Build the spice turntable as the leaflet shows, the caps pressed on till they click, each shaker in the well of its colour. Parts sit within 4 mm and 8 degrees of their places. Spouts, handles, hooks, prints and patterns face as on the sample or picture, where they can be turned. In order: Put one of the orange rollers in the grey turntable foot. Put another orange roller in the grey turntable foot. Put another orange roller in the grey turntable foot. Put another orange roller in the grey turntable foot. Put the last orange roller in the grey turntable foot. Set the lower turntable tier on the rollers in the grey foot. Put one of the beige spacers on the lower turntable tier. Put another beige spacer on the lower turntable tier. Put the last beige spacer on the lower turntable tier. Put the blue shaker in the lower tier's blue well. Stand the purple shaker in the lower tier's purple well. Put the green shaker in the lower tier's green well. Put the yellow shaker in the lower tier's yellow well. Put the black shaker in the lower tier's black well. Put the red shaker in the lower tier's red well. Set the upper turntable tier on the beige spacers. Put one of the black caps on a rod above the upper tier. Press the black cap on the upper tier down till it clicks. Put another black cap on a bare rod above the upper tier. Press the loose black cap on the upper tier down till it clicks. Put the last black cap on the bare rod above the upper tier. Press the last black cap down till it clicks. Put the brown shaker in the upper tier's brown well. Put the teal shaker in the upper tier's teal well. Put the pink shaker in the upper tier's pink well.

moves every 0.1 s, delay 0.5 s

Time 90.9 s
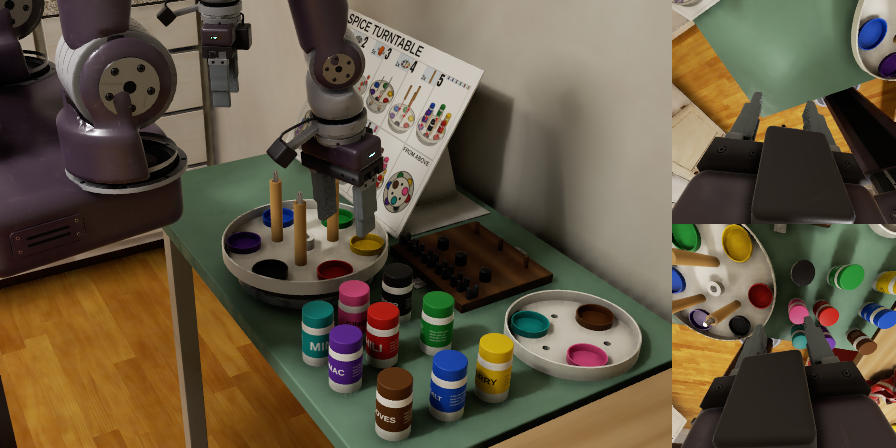C529 R506635499507599510576501436055e477515482 L454628596500600500492500400060e424513572

R528513456496500502500
R524513462
R519513469497500501500
R512511480
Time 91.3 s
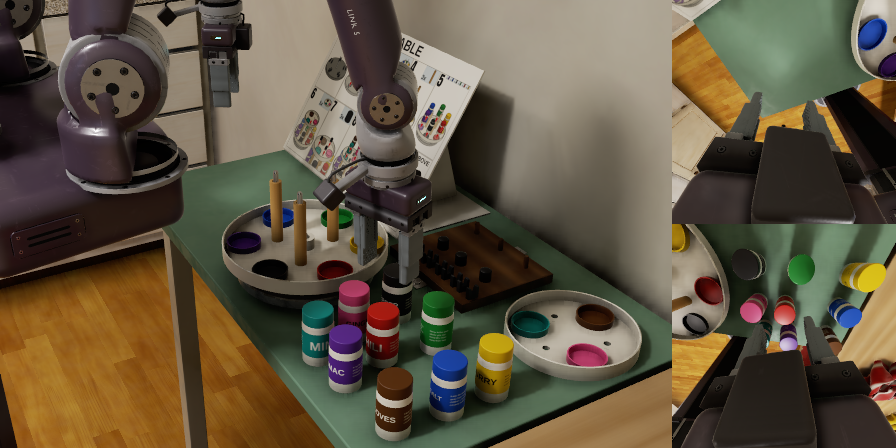C529 R519641480504600507576501436055e488521472 L454628596500600500492500400060e424513572

R506509490
R502505496498500499500
R500503499
hold
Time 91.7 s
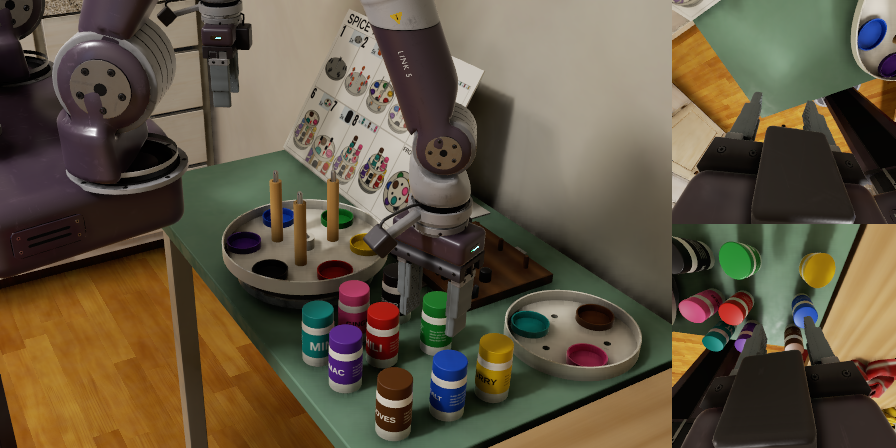C529 R531647462501600503576502435055e498528462 L455628596500600500492500400060e424513572

hold
hold
R499506501
R500514501
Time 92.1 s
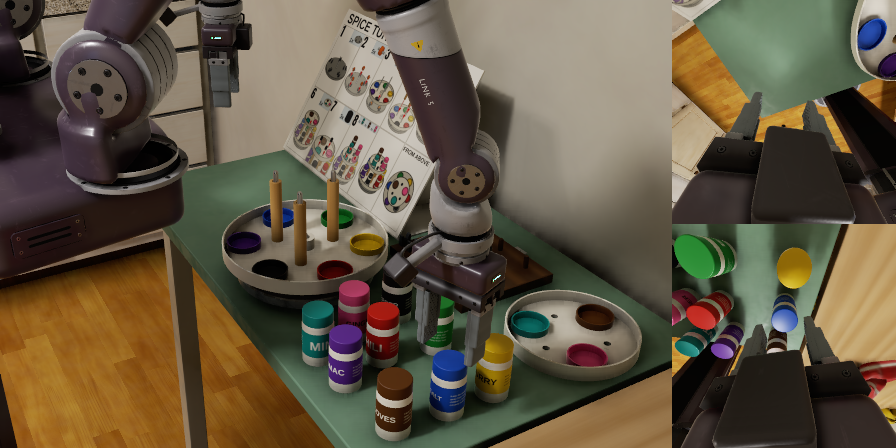C529 R535651456500600501576501435055e501533459 L455628596500600500492500400060e424513572

R500519501499499500500
R499519500
R499515500500500499500
R499511500
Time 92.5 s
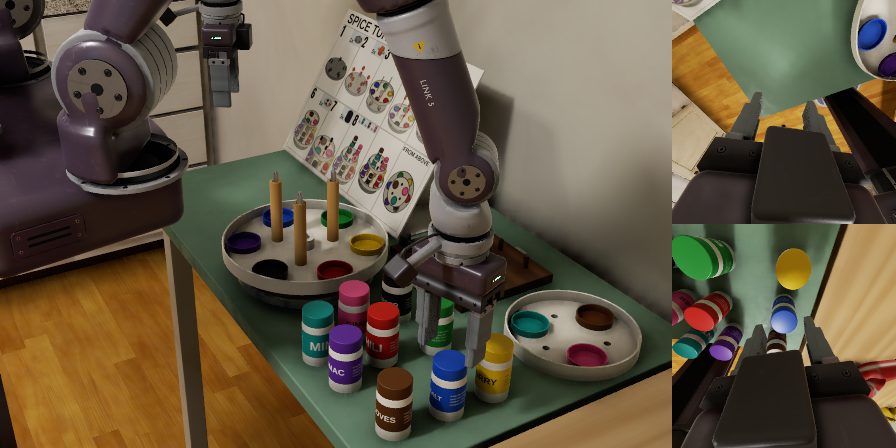C529 R535651456500600500576500435055e501533460 L455628596500600500492500400060e424513572

hold
R498501500
hold
R499499500500500500480
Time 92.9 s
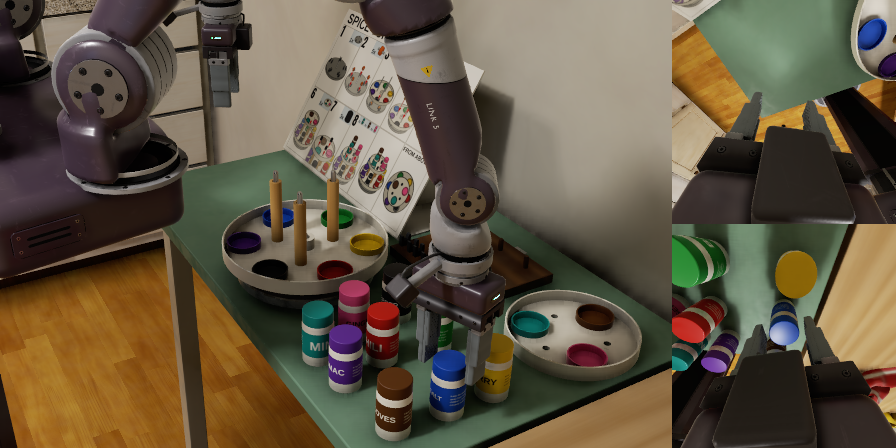C529 R535659457500600499577500436055e505539460 L455628596500600500492500400060e424513572

hold
hold
hold
hold
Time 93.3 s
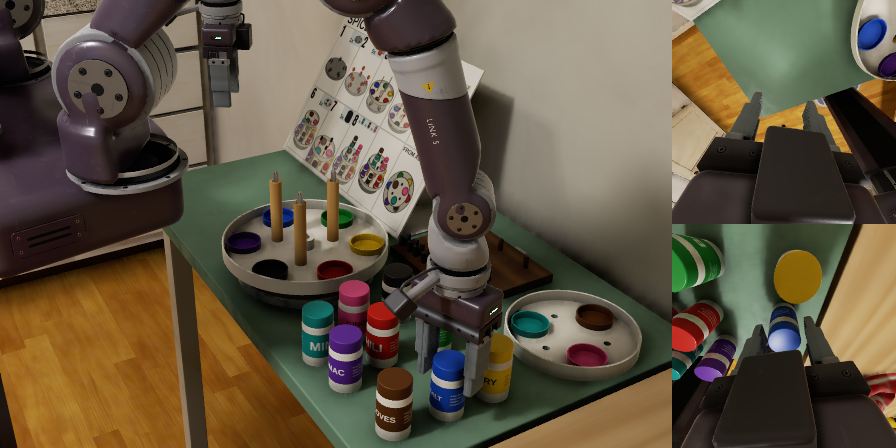C529 R535662456501600500577499436055e506542459 L455628596500600500492500400060e424513572

hold
hold
hold
R498499501
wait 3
R499493500
R499486501
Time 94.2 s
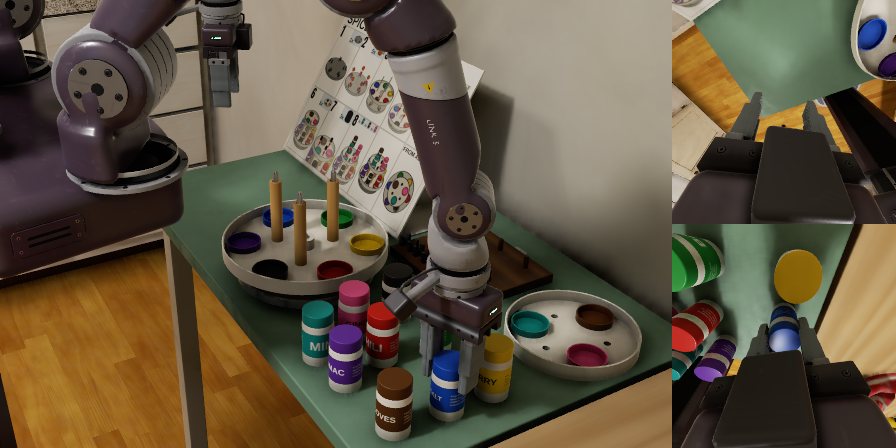C529 R535662456501600500577499436041e506542459 L455628596500600500492500400060e424513572

R497480505
R493476510
R488470518
R484464526
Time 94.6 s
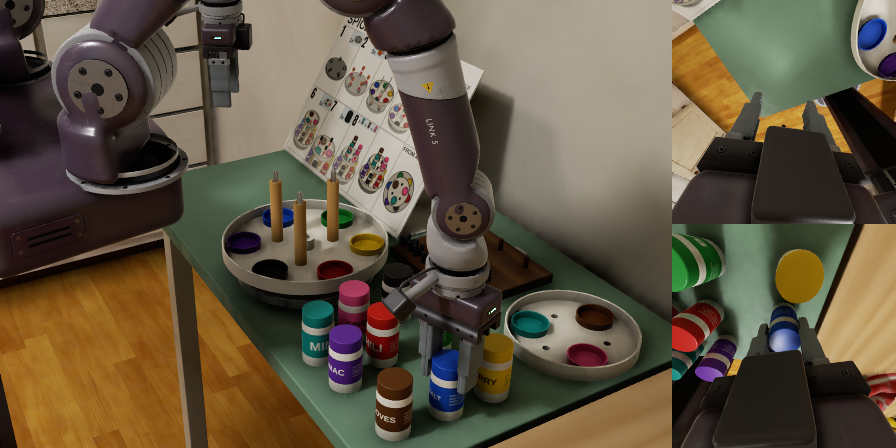C529 R535662457500600500577499436041e506542460 L455628596500600500492500400060e424513572

R482462530
R480462533
R479464534
R479466535
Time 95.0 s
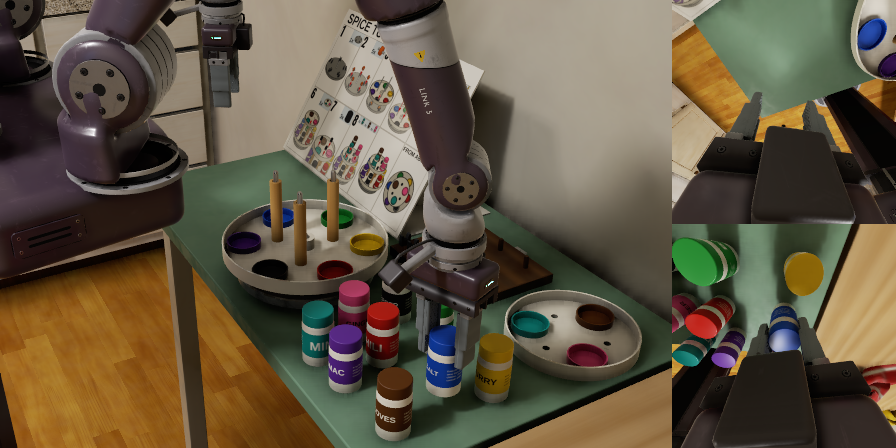C529 R533653460501600499577499436041e503535461 L455628596500600500492500400060e424513572

R478469537
R477471540
R476475541
R475478543
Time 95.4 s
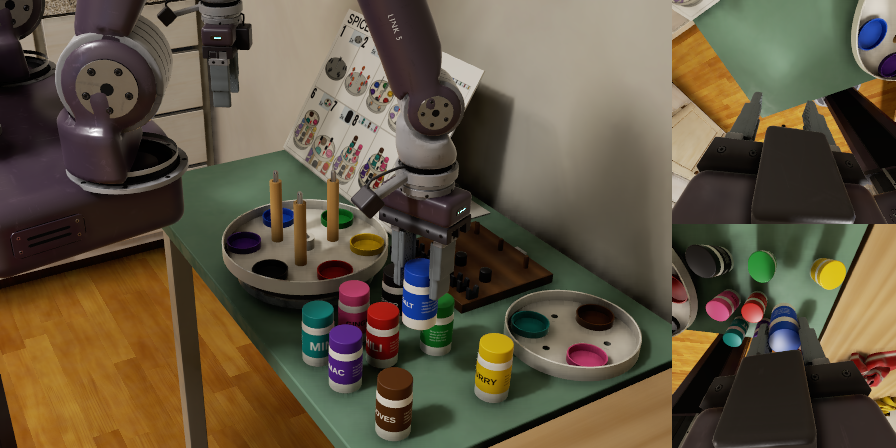C529 R526638473501600499577498436041e492522469 L454628596500600500492500400060e424513572

R474481544
R474485545
R474489546
R473492546
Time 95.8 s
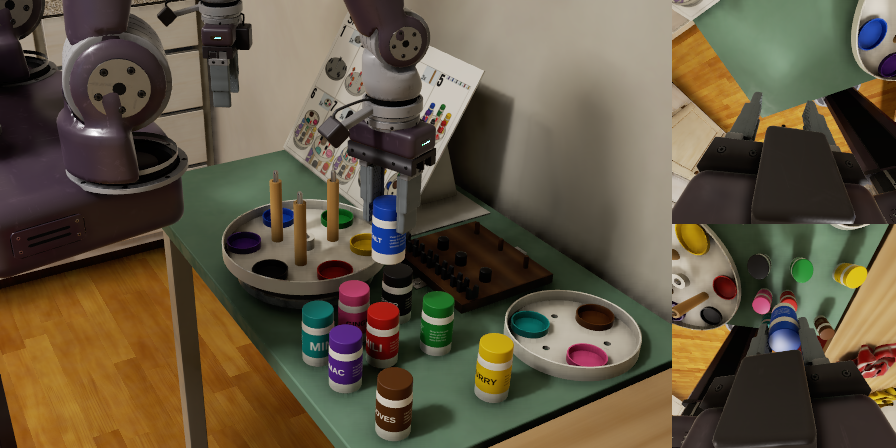C529 R516625489501600499577498436041e479512476 L454628596500600500492500400060e424513572

R473495547
R473498547
R473499547
R473500547
